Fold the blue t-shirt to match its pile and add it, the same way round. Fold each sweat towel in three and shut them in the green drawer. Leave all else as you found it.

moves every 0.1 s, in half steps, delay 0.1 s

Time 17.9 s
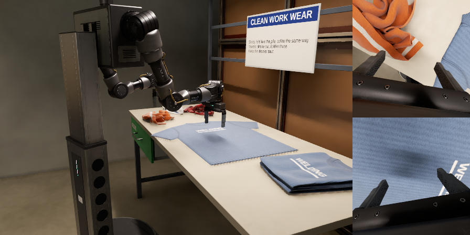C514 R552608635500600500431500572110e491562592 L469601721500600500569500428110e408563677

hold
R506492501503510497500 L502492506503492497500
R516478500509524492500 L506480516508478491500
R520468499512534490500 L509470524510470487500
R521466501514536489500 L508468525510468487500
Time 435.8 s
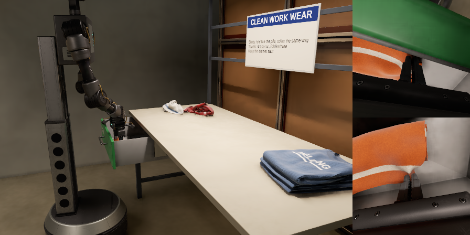C514 R401664703500600500537500407004e383569640 L382664747500600500455500589004e323569777

R512446498500500497500e472504476 L510446510502500499500
R516424497502500496500e480502470 L516424513502502496500
R516418500502500496500e481502477 L516418513503502495500
R517418502e477504485 L517416514
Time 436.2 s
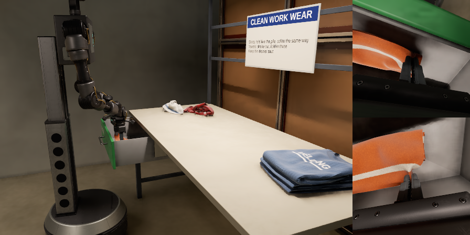C514 R403655703502600501537501407004e376570636 L384655748502600500455501589004e319568778

R517418502500500497500e475504495 L517416514503500497500
R521416501501500494500e476502499 L520418512503500495500
R524416501501502492500 L526418507504500492500
R531416503502502490500 L531416503504500492500
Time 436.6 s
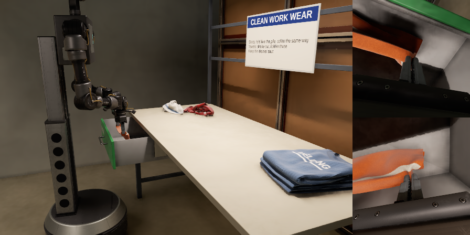C514 R407638703504600502537501407004e371571634 L388638751505600502455500589004e314567777

R531416503502500490500 L531416503504500492500
R532416504502500490500 L533416502505500491500
R532416504504500489500 L531416503505500491500
R531416503504500489500 L532416504505500491500
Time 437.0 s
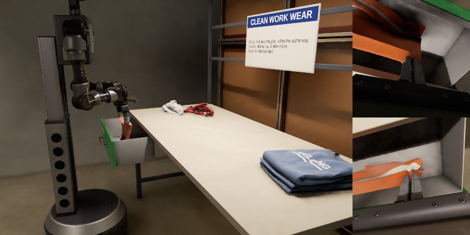C514 R413620703511599505537500407004e367571636 L394620752512599504455501589004e314568774

R531416503502500490500 L533418502504500492500
R539418504504500486500 L541420502505500488500e539508504
R555426504507502481500 L555426504509500482500e553508523
R566430505508500478500 L565430506511500478500
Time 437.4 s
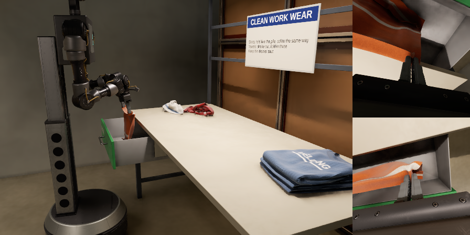C514 R420603704519598508537500407004e366571642 L401603752519598507455502589004e320569772

R568430506508500478500e550496498 L566430505508500478500
R565430506509500477500e556496490 L566430505508500478500
R565428503509500477500e558494488 L565428503509500477500
R565428503509500477500e553492495 L565428503509500477500
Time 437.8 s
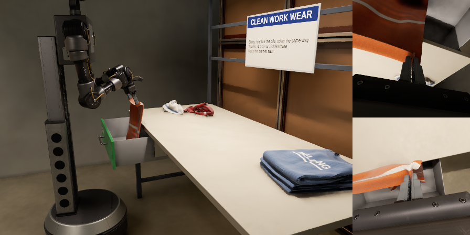C514 R432590705532594513537500407004e376570641 L413590754533594513455503589004e333570777

R565428503509502477500e553490498 L563428505509500477500
R565428506508500475500e554488499 L565428506509502477500
R565428506508500475500 L565428506509502477500
R563428505509500477500 L563428505508500478500
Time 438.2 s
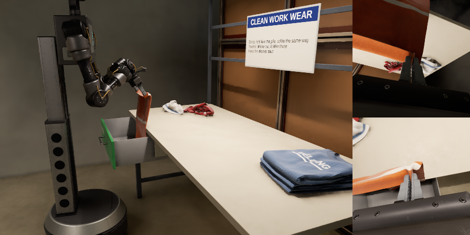C514 R446575706547586519536500407004e387568641 L426575754548586519456504590004e349569779

R562432506509500480500 L563432505506500479500
R562434506509500482500 L563436505507500481500
R560436507506500482500 L562438506509500482500
R560436507506500482500 L560436507506500482500
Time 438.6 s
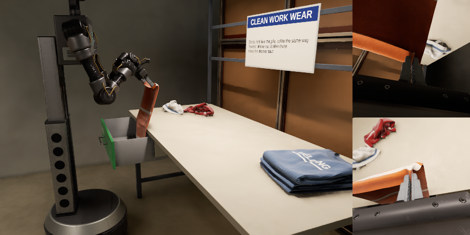C514 R460559707561575524537500407004e397565643 L441559756561575524457506590004e364566781

R562436506506500482500 L562436509506500482500
R562436506509500482500 L562436509506500482500
R559436506507500484500 L559436506507502484500
R560436507506500482500 L559434506506502482500
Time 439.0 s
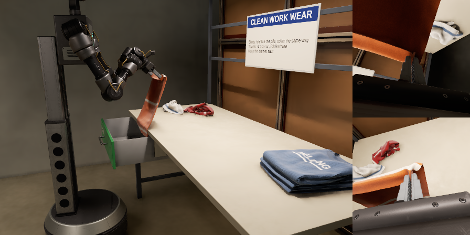C514 R472547709569567527537500407004e408560644 L453547757569567528458507590004e377560783

R560436507506500482500 L560436507506500482500
R562434506507500481500 L562436509506500482500
R559436506509500482500 L560436507507500484500
R563438507507500484500 L563436507507500484500
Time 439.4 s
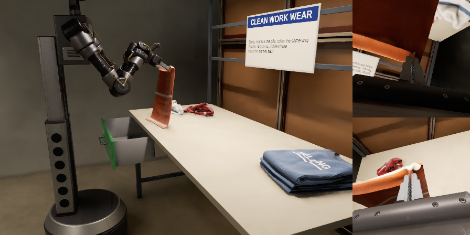C514 R485534710577557530536500407004e419553643 L465534759577557530459508591004e390552786

R570440512506500485500 L570440512506500485500
R575440516504500486500 L574442517506502485500
R577442517505498488500 L577444517504502486500
R575444518505498488500 L575444518504502486500
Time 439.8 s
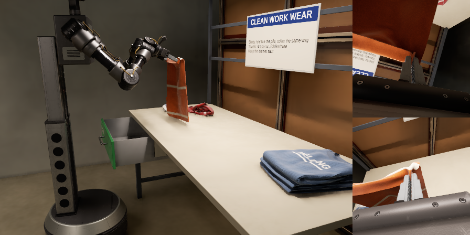C514 R501519713583545532536499407004e433541639 L481519761583545533459508591004e402540791

R574442517507500486500e553432482 L574442517505500488500
R574442514506500485500 L574442517505500488500
R572444515506500485500 L574442514504502486500
R556456511504500489500 L554458512502502490500
